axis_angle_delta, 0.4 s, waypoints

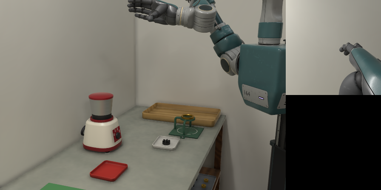R 483 -117 614, 99 9 -13, 13 -93 35, 96, tips 16 -36 106, 21 129 107, 4 130 108, -13 131 105, -30 123 86. Base. Camera 762 862 579, -29 -93 -23, -96 29 0

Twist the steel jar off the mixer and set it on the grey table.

position: 1.7 -7.5 -6.0; rotation: 0.15 0.59 -0.79 27.8; thumb: 0.0 0.0 0.0; index: 0.0 0.0 0.0; middle: 0.0 0.0 0.0; ring: 0.0 0.0 0.0; little: -0.1 0.1 -0.2
